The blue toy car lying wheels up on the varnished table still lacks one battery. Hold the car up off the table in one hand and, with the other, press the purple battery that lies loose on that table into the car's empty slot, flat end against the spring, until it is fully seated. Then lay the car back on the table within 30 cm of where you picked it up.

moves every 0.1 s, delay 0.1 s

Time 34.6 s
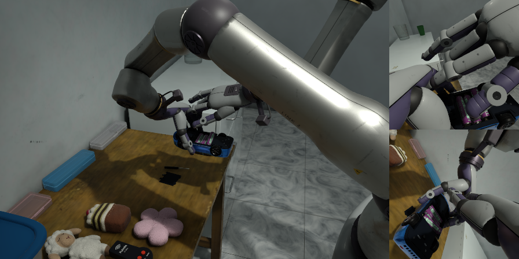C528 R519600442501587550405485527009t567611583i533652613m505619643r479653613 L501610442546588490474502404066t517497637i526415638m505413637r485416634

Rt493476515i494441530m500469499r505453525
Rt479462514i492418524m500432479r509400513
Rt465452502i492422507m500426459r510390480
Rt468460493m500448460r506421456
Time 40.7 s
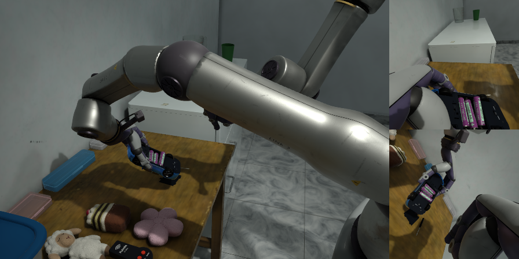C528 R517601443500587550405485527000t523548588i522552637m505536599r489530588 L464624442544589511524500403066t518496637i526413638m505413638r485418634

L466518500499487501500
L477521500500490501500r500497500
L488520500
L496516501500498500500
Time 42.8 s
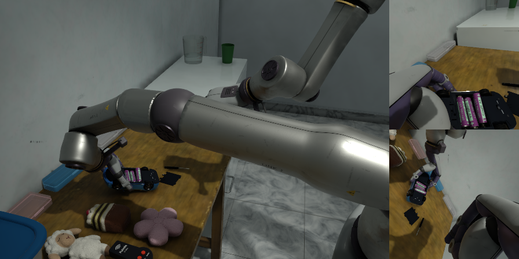C528 R517601443500587550405485527000t523548588i522552637m505536599r489530588 L448642442541589519544499410066t518496637i526413638m506413638r486419634

L501509500r500501500
L501510500
L500498500
L501496501
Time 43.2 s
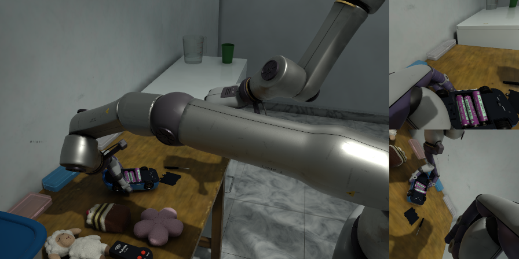C528 R517601443500587550405485527000t523548588i522552637m506536599r489530588 L447644442541589519544499410065t518496637i526413638m505414637r486419634

Lt499471497
hold
hold
hold
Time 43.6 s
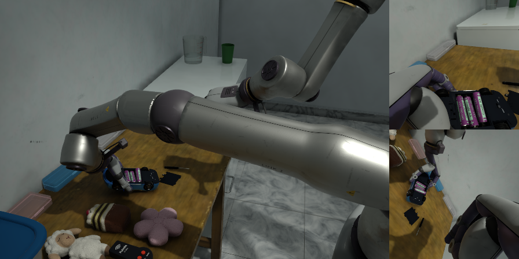C528 R517601443500587550405485527000t523548588i522552637m505536599r489530588 L448643442540589519544499410065t516495637i526413638m505414637r486419634

L499501500t501474499i499517497m500506499r500500499
L498502500t501481500i499514498m500504499
L497504500t501485500i499511498m500503499
L496506500t501488501i499509499m500502500r500502500
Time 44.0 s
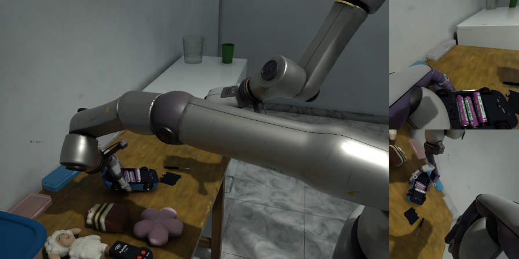C528 R517601443500587550405485527000t523548588i522552637m506536599r489530588 L447643442540590519544500410066t516496637i526413638m505414637r486419633

L495507500t500490500i499508499r500501500
L495508500t499491501i499507500m500501500
Lt499492501i500506500m500499500
hold
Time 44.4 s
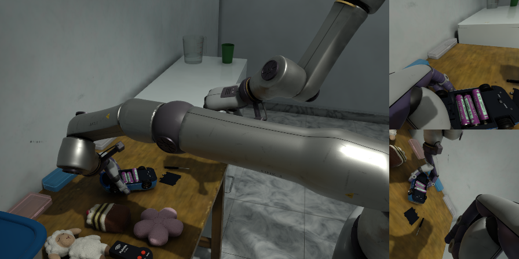C528 R517601443500587550405485527000t523548588i522552637m505536599r489530588 L445645442540589519544499410067t517497637i526414638m506414638r485419633

Lt499493500
Lt499494500r500501500
Li500506499
Lt499497500i500503500
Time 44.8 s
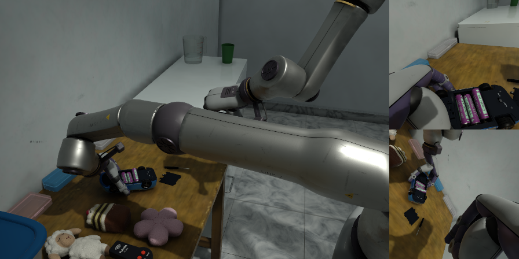C528 R517601443500587550405485527000t523548588i522552637m506536599r489530588 L445646442540589519544500410068t517497637i526413638m506413638r485418634

L500501500t500500501i500499500r500501500
Lt500501500m500499500r500499500
Lt500501500i500498500m500498500r500498500
Lt500502500i500498500m500497500r500497500
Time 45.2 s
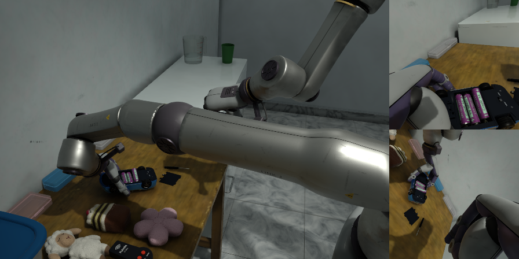C528 R517601443500587550405485527000t523548588i522552637m505536599r489530588 L445646442540590519544500410070t517499637i526412638m505413638r485417634

Lt500503500i500497500m500496500r500497500
Lt500509500i501488500m500487500r499487500
Lt500511499i502480500m500480501r498475499
Lm500480500r497471499
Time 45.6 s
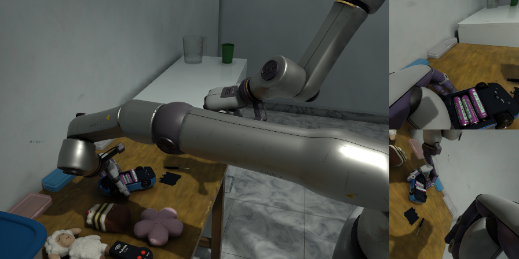C528 R517601443500587550405485527000t523548588i522552637m505536599r489530588 L445646442540590519544500410085t517506637i527404639m505404638r485409634

Li501490500m500487500r498482500
Li501494499r499493500
Lt500501500
Lr500501500
Lt500499500
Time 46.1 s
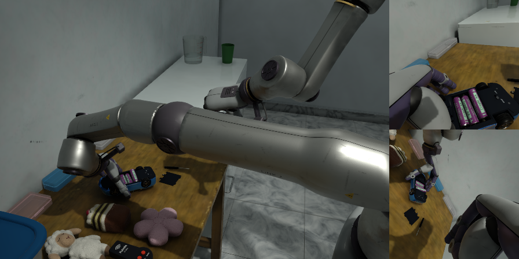C528 R517601443500587550405485527000t523548588i522552637m506536599r489530588 L445646442540590519544500410105t517512636i528387638m506387638r483386634

Lt500498501
hold
hold
L504499500501502500500t500492501i499506501m500505500r501506500
L508497500501504499500
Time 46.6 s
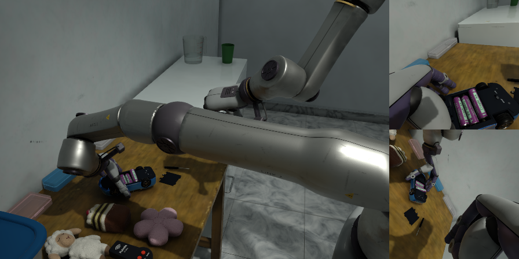C528 R517601443500587550405485527000t523548588i522552637m505536599r489530588 L446646442540590519544500410105t517510636i528387638m506387638r483387634

L509496500501503498500i499506500
L507497500501502499500t500496500i500503500m500505500r501506500
L504499499i500503500m500505500r501506500
L501500500500501500500t500497500i500504500r501506500
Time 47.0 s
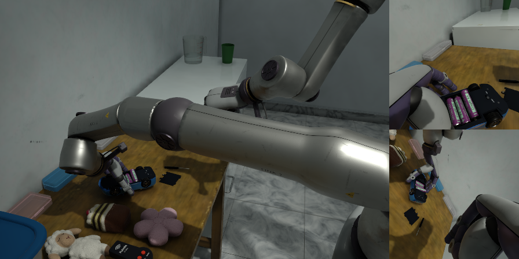C528 R517601443500587550405485527000t523548588i522552637m506536599r489530588 L449645442542589519540501408091t517502637i527394638m505394638r483394634

L500500500t500497500m500505500r501505500
Lt500496500i500503500m500505500r501505500
Li500504500m500505500r501505500
Lt499497500m500505500r500505500
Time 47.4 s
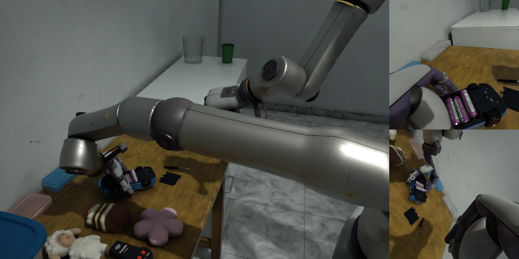C528 R517601443500587550405485527000t523548588i522552637m505536599r489530588 L449645442542589519539501408081t517497637i527399638m505400638r484402634

Lt499497500i500503500m500505500r500505500
Lt500497500i500503500m500505500r500505500
Lt500497500i500503500m500505500r500505500
Lt500497500i500503500m500505500r500505500
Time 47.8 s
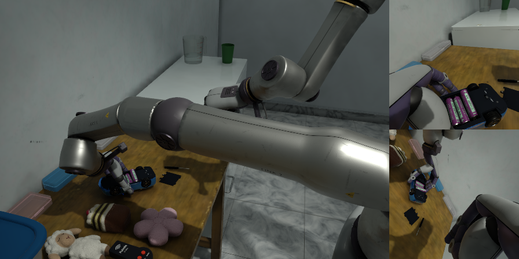C528 R517601443500587550405485527000t523548588i522552637m505536599r489530588 L449645442542589519539501408074t516495637i527402638m505405638r484407634

Lt500497500i500504500m500505500r500501500
Lt500502500m500501500r500499500
Li500504500
Li500504500
Li500504500
Li500499500
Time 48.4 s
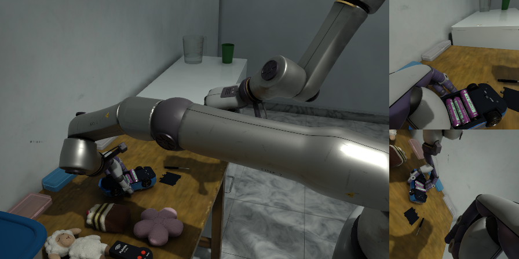C528 R517601443500587550405485527000t523548588i522552637m506536599r489530588 L449645442542589519539501408071t517496637i526408638m506408638r485408634

Lt500489500i500505499m500504499r500502500
Lt501477499i499512499m500508499r500503500
Lt502468497i499517498m500510498r500505500
Lt502470497r500505500
Lt502468496i499519498m500512498
hold
L500495500
L500486500r500504499
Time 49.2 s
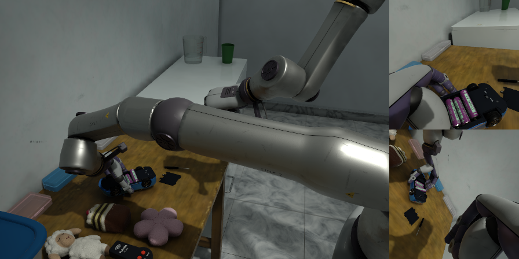C528 R517601443500587550405485527000t523548588i522552637m506536599r489530588 L449645442542589519539501408066t517493637i526410638m505410638r485410634

L504475500500502500500
L513465500500506499500
L523465501500511500500
L533478500500515500500
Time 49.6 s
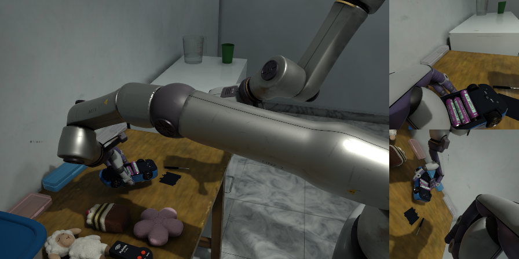C528 R517601443500587550405485527000t523548588i522552637m506536599r489530588 L452635442543589517536501407066t517493637i526410638m505411638r485411633

R500500500500502501500 L539487500500518499500
R501499500500505503500 L541488500500519499500
R502499501500507504500 L542488501500519500500
R502498501500509505500 L542489500500519500500
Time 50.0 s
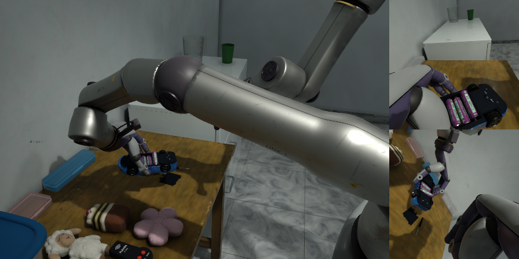C528 R517601443500587550406483530000t523548588i522552637m506536599r489530588 L468627441546589506511501401066t517493637i526410638m506411638r485411633

R502499501500510505500 L542489500500519500500
R502499500501510505500 L541489500500518499500
R501499501501508504500 L542488501500519499500
R500499500500505502500 L542488500499519500500
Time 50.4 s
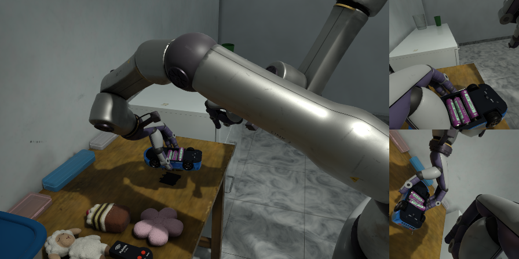C528 R518600443501587550413476543000t523548588i522552637m505536599r489530588 L486623440545589493483501401066t517493637i526410638m505411638r485411633

R501499500500503501500 L538484499500515500500
L532478497500509499500
L523477495500504499500
L515480495
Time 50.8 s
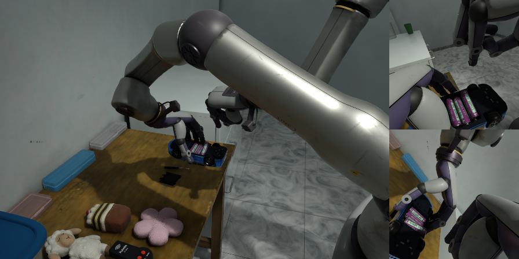C528 R518600443502587550416474548000t523548588i522552637m506536599r489530588 L504614439542589483461501408066t517493637i526410638m506411638r485411633

L508487497
L504494499
hold
Lt500468496r500504500
